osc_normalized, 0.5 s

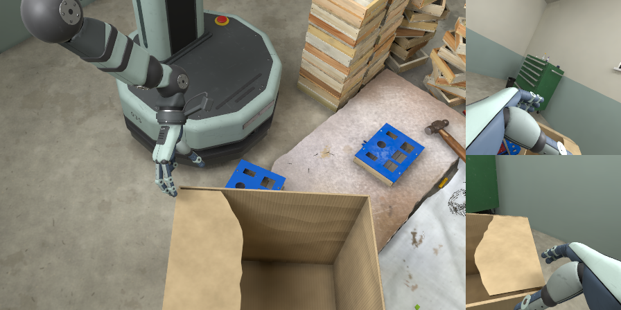R 381 -393 444, 60 5 -80, 7 -100 -1, 79, tips 13 -6 105, 20 85 105, 5 85 105, -9 34 55. L 528 111 797, -23 -96 -17, -96 25 -13, 81, tips 13 10 103, 18 -89 104, 3 -89 105, -11 -90 102. Camera 808 -728 1307, -38 42 -82, 73 69 2

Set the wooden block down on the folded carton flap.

[-0.550, 0.098, -0.280, 0.001, 0.002, -0.039, -0.95, 0.000, 0.000, 0.000, 0.000, 0.000, 0.000, 0.000, 0.000, 0.000, 0.000, 0.000, 0.000, 0.000, 0.002, -0.001, 0.000, 0.000, 0.000, -1.00, 0.000, 0.000, 0.000, 0.000, 0.000, 0.000, 0.000, 0.000, 0.000, 0.000, 0.000, 0.000]
